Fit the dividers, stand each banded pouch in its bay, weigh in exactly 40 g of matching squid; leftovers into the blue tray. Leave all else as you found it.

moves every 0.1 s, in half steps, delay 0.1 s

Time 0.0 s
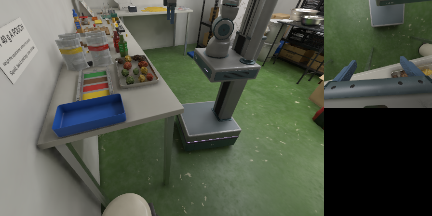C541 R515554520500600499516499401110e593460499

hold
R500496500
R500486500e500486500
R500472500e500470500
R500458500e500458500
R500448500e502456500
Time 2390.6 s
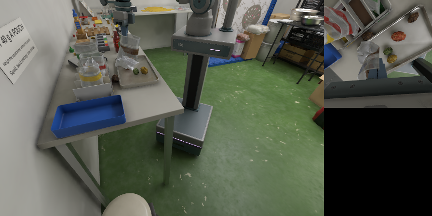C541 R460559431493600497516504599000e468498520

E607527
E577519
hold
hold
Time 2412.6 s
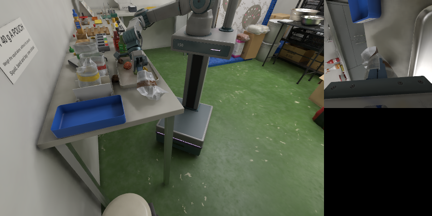C541 R483590392527562426478579558000e471549524

R494532498e494490492
Re499498498
hold
hold
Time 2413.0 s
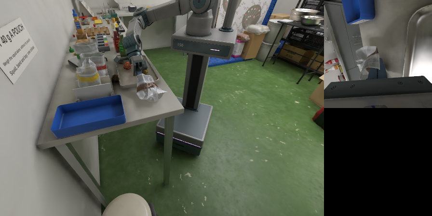C541 R482595392528562426479579558000e470548523

hold
hold
R500498500500500500518e496488499
R500496500e492478498
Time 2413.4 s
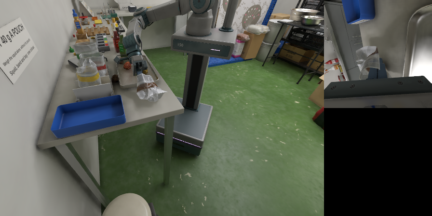C541 R482595392528562426479579558000e470548523

R500496500e494484498
R499496504e498490501
R492484519e501478517
R487468536e505462533
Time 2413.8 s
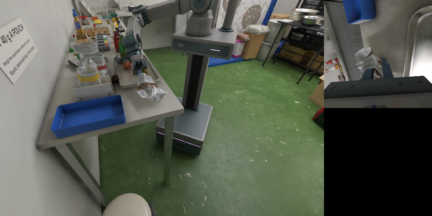C541 R482594393528562426479579558019e469545523

R487450542508500502500e502444530
R491442537515500505500
R498438520522498509500
R503442509528500510493
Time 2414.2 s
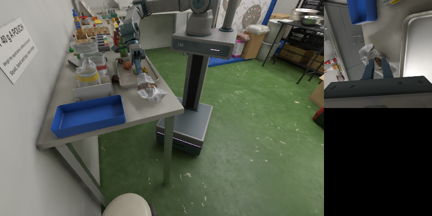C541 R480584400526567431477574563019e469534528

R508444502530500511496
R510452501526500510500
R506470502517500505500
R502488501
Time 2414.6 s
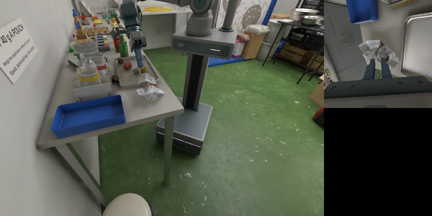C541 R481574401520581445472558576015e466511521

hold
hold
hold
hold
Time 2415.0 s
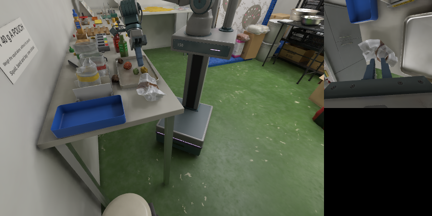C541 R481573401520582446472557577015e466509520

hold
hold
hold
hold
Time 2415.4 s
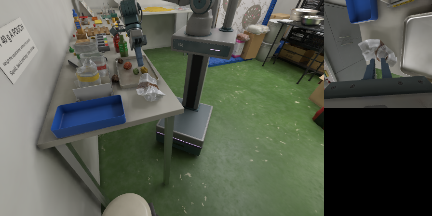C541 R481573401520582446472557577015e466509520

hold
hold
hold
hold
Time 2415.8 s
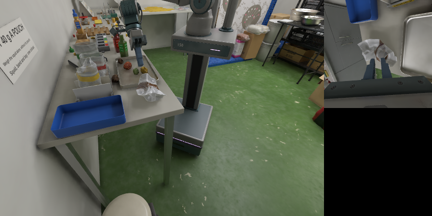C541 R481573402520582446472557577015e466509520

hold
hold
hold
hold
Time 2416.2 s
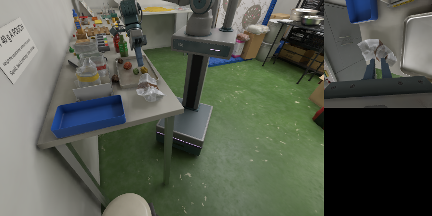C541 R481573402520582446472557577015e466509520

hold
hold
hold
hold
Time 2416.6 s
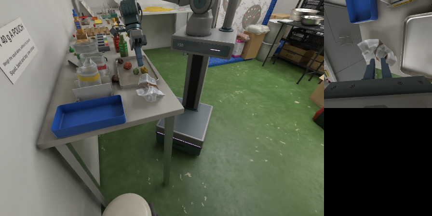C541 R481573402520582446472557577015e466509520

hold
hold
hold
hold
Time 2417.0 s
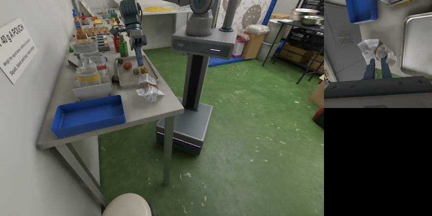C541 R481573402520582446472557577015e466509520

hold
hold
hold
hold
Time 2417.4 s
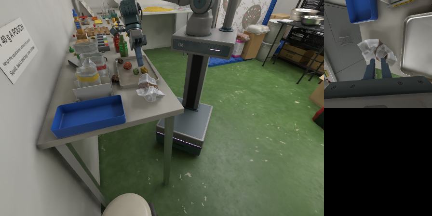C541 R481573402520582446472557577015e466509520

hold
hold
hold
hold
